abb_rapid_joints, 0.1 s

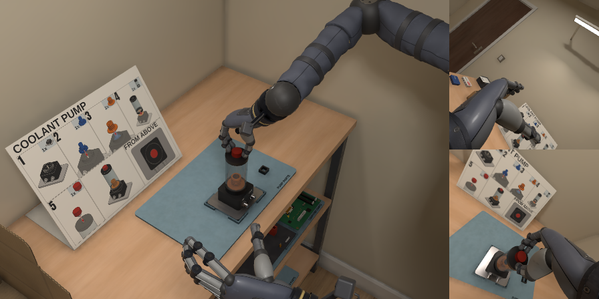R joints 93 40 -108 102 50 -76 98, 592 -199 1042, 0 -1 -100, 90 -43 0, 28, tips 14 25 124, 25 68 125, 6 68 125, -10 41 57, -22 41 51. L joints -3 30 -1 128 15 -18 103, 532 206 1227, 60 -79 11, -77 -61 -19, 96, tips 15 12 123, 21 -106 124, 4 -106 125, -13 -107 122, -28 -104 102. Torso joints 818. Camera 426 673 1860, 16 -72 -68, -97 -23 0
T_ROB_R: MoveAbsJ [92.7,39.6,-108.0,102.1,50.4,-76.0,97.8], vmax, fine, tool0;
T_ROB_R: g_MoveTo 28.2;
T_ROB_R: Set_thumb [14.3,25.0,124.0];
T_ROB_R: Set_index [24.5,68.2,125.3];
T_ROB_R: Set_middle [6.2,68.0,124.8];
T_ROB_R: Set_ring [-9.5,41.5,56.8];
T_ROB_R: Set_little [-22.0,41.2,51.4];
T_ROB_L: MoveAbsJ [-2.9,30.4,-1.3,128.4,14.9,-18.1,103.0], vmax, fine, tool0;
T_ROB_L: g_MoveTo 96.0;
T_ROB_L: Set_thumb [15.0,12.0,123.1];
T_ROB_L: Set_index [21.1,-105.6,124.2];
T_ROB_L: Set_middle [4.0,-106.2,125.3];
T_ROB_L: Set_ring [-12.6,-106.9,121.5];
T_ROB_L: Set_little [-28.1,-104.4,102.2];
Set_torso [818.5];

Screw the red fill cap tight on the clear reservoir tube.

T_ROB_R: MoveAbsJ [94.5,46.9,-110.3,103.6,52.7,-55.3,71.2], vmax, fine, tool0;
T_ROB_R: g_MoveTo 30.3;
T_ROB_R: Set_thumb [14.6,24.6,123.7];
T_ROB_R: Set_index [23.6,69.2,125.3];
T_ROB_R: Set_middle [6.2,69.0,124.8];
T_ROB_R: Set_ring [-9.5,40.3,61.9];
T_ROB_R: Set_little [-21.5,39.8,55.4];
T_ROB_L: MoveAbsJ [-2.8,30.3,-1.3,128.4,14.8,-18.2,103.0], vmax, fine, tool0;
